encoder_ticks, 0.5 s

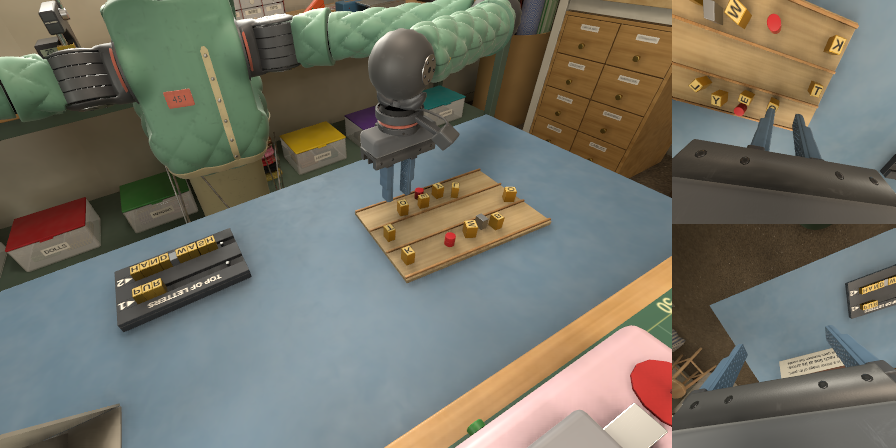R joints 113 67 -84 111 -71 112 -132, 632 -409 274, 0 0 -100, 0 100 0, 110. L joints 97 59 -87 116 97 -96 -116, 683 285 71, -1 0 -100, 11 -99 -1, 26. Torso joints 455. Camera 1119 37 442, -72 22 -66, 36 93 -8
3339,2811,1098,3311,1245,3325,549,110,3155,2715,1053,3368,3153,952,730,26,455

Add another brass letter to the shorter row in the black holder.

3339,2811,1098,3310,1245,3325,549,110,3149,2776,1044,3359,3137,951,501,26,453
